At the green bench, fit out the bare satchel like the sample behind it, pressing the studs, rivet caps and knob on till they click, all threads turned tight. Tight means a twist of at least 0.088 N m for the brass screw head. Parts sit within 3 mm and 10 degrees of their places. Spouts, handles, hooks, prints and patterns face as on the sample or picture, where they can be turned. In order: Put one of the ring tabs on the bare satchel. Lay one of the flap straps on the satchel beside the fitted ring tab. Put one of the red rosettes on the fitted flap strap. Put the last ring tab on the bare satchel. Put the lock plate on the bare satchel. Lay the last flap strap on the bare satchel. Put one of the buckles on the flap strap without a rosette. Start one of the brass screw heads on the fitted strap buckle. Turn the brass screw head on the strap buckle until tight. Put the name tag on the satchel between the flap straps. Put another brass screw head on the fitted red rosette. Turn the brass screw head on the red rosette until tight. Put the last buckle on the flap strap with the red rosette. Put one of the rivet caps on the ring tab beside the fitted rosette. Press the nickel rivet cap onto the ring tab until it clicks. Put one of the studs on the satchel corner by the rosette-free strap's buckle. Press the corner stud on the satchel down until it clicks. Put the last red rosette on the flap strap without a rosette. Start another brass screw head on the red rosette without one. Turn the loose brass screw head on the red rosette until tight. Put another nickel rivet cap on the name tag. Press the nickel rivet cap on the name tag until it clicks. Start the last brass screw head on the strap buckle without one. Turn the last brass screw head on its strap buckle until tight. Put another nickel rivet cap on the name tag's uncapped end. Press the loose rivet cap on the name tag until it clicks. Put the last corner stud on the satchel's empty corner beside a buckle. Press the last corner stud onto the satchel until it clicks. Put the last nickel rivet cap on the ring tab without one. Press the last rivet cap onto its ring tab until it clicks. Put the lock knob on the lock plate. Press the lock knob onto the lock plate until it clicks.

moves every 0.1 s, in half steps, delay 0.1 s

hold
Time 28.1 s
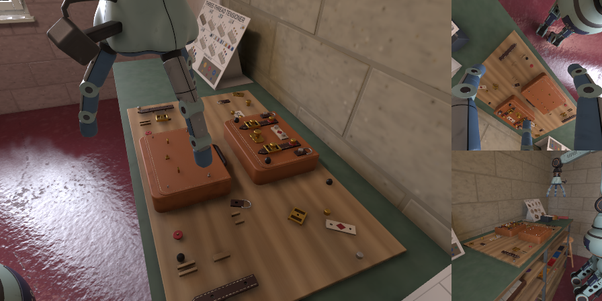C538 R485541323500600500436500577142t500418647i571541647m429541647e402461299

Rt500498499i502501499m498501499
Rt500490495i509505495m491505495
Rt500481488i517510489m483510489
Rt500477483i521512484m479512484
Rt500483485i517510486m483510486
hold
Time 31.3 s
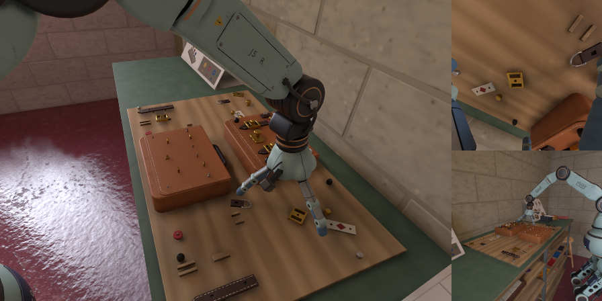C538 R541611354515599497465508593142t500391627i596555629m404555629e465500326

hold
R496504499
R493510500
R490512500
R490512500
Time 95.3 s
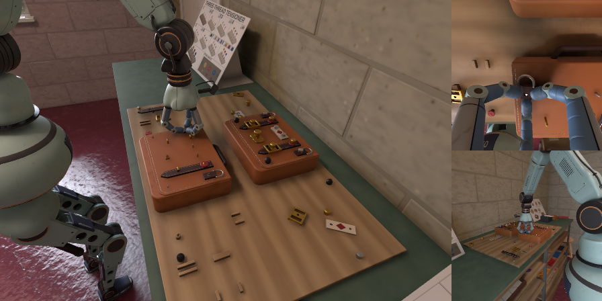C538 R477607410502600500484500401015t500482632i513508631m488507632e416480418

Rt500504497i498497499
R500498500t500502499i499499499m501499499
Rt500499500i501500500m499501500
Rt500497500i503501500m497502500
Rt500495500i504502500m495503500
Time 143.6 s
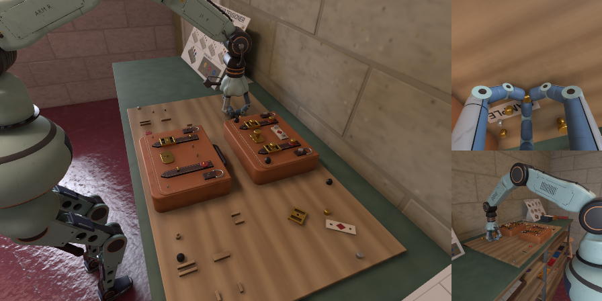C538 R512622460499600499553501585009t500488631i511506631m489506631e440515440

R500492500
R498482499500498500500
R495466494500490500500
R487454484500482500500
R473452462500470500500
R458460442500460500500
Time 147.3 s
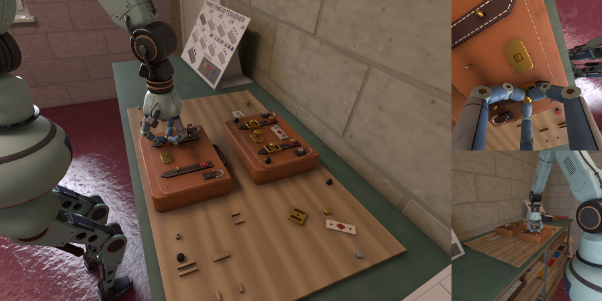C538 R467605396499600499417500556008t500488631i511505631m489506631e411477413

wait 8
R502500501
hold
hold
R500500500501546498500i492496495m508494495
R500500500501592498500t500505498i493497496m507494496
R502500501500610500500t500506497i491496495m508493494
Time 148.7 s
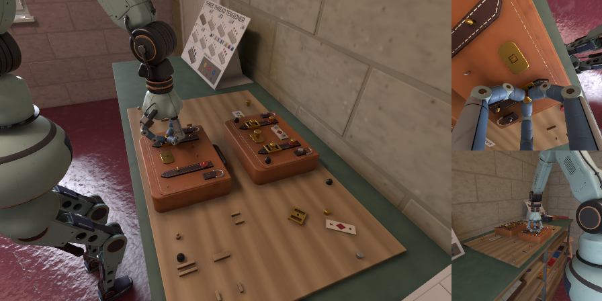C538 R467605396500600500440500580008t500488631i511505631m489506632e411477413

R502502501500612500500
R502502501500610500500i491496494m508494494
R502502501502612501500
R502502501502612501500
R502500501500610500500
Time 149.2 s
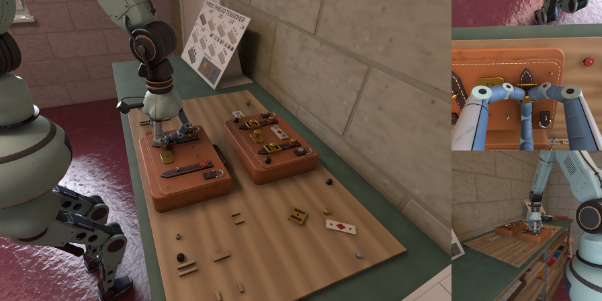C538 R467605396500600500538500592008t500488631i511505631m489506631e411477413

R502500501500610500500
R502502501500610500500
R503502499500612500500
R503500499500610500500
R501500498500610500500
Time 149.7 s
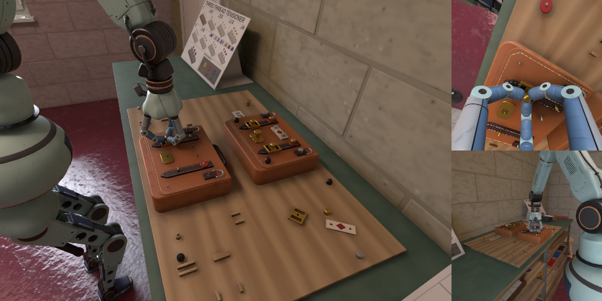C538 R467605396500600500599500515008t500488631i511505631m489506631e411477413

R501502498500610500500
R501500498500612500500
R501500498500612500500
R501502498500610500500
R500500500500610500500
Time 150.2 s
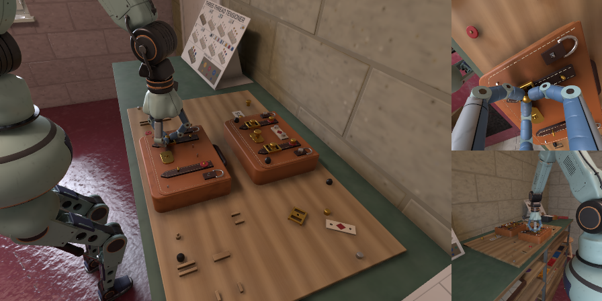C538 R467605396499600499571500430008t500488631i511505631m489506632e411477413

R500500500500610500500
R500500500501612498500
R500500500501610498500i492497495
R500500500500610500500
R500500500500610500500
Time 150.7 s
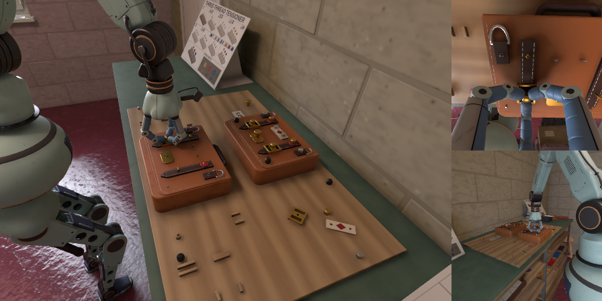C538 R467605396500600500476500403008t500488631i511505631m489506632e411477413

R500500500500610500500
R500500500500612500500
R500500500500610500500
R500500500500610500500
R500500500500604500500
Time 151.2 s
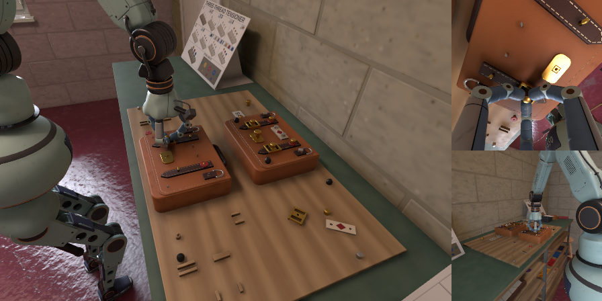C538 R467605396500600500402500480008t500488631i511506631m489506632e411477413

R500500500499566502500
hold
hold
R500500500500500500500
Rt500505497i494497497m507495495
R502500501500494500500t500502499i498499499m502498498
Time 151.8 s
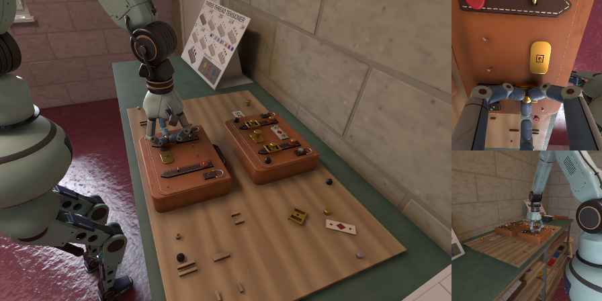C538 R467605396499600500400499510008t500488631i511506631m489506632e411477413

R502500501500484500500t500499500i501500500m499500500
R500500500500468500500t500497500i502501500m497501500
R500500500500450500500t500496500i503501500m497502500
R500500500500426500500
R500500500500404500500i501501499m499501500
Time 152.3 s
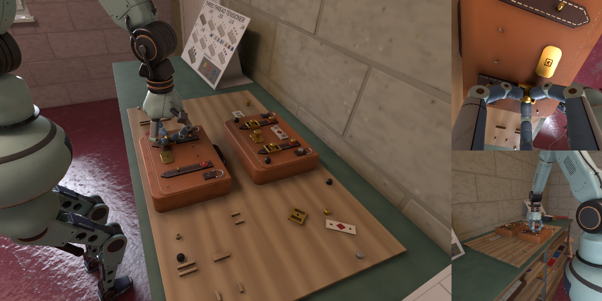C538 R468605396500600500404499471016t500484632i514507632m485508632e411477413

R500500500500396500500t500499500i501501500
R500500500500394500500t500499501m500501501
R500500500500392500500i501501501
R500500500500392500500t500499501i501501501m499501500
R500500500500392500500
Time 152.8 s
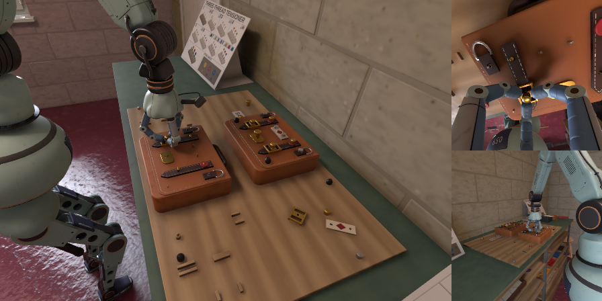C538 R468605396500600500462499407018t500483632i515508632m485509633e411477413

R500500500500392500500
R500500500500394500500
R500500500500394500500
R500500500500392500500
R500500500500392500500
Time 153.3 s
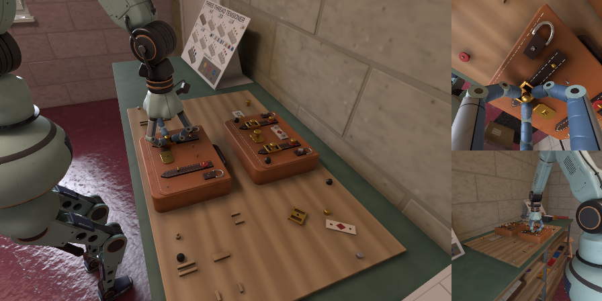C538 R468605396500600500566500425019t500482633i515509632m484509632e411477413

R500500500499394502500
R500500500499392502500
R500500500500392500500
R500500500500392500500
R500500500500392500500
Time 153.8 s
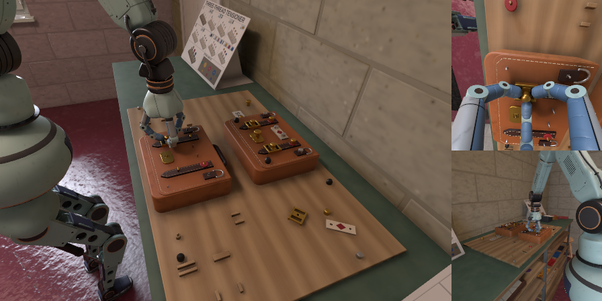C538 R468605396500600500600500505019t500482633i515509632m484509632e411477413

R500500500500392500500
R500500500500392500500
R500500500499392502500
R500500500499392502500
R500500500500394500500
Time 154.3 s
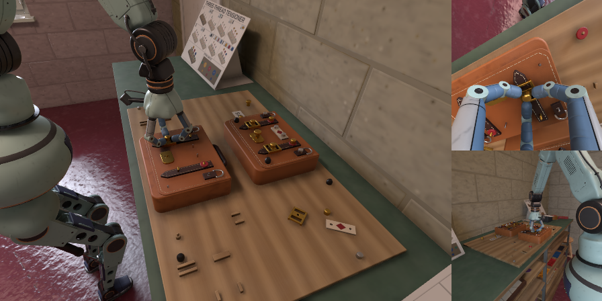C538 R468605396499600500541501591019t500482633i515509632m484509632e411477413

R500500500500392500500
R500500500500392500500
R499500502500392500500
R500498500500392500500
R500498500500390500500
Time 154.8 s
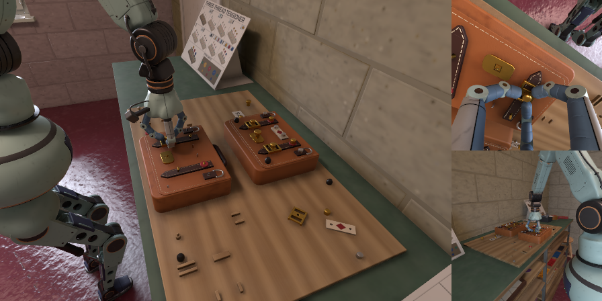C538 R467605396500600500445500584019t500482633i515509632m484509632e411477413

R500500500500400500500
R500500500500438500500
R500500500500476500500
hold
hold
